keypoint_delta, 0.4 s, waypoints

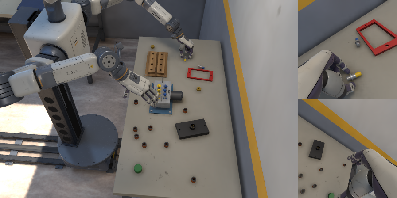R -33 772 641, 0 100 0, 99 0 -17, 96, tips 15 -12 123, 21 106 124, 4 106 125, -13 107 122, -28 104 102. L 238 1129 1278, -4 98 -21, -98 0 18, 13, tips 15 -27 124, 15 -66 126, 7 -44 68, -10 -41 60, -22 -40 55. Base. Camera 1144, 0 77 63, 100 0 0

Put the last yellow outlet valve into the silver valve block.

R500500500500499500500499500 L489504431517494622526494620t500500500i500500500m500500506r500501505l500500504 B500500500
